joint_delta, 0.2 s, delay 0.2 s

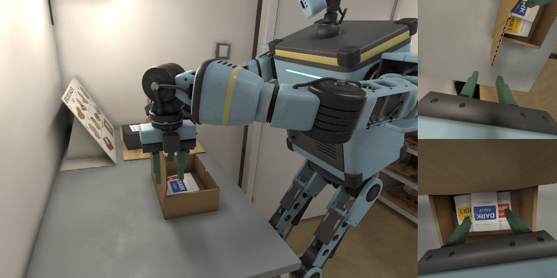R joints 95 20 -79 90 63 -91 63, 544 -69 903, 19 -1 -98, 7 -100 3, 75. L joints 110 17 -83 58 86 -96 -53, 623 143 992, -3 1 -100, -100 8 3, 40. Torso joints 446. Base. Camera 770 657 1301, -39 -84 -38, -91 40 5

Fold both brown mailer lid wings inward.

R542641513593613490193465 L502501500501500499501500 T499 B500500500
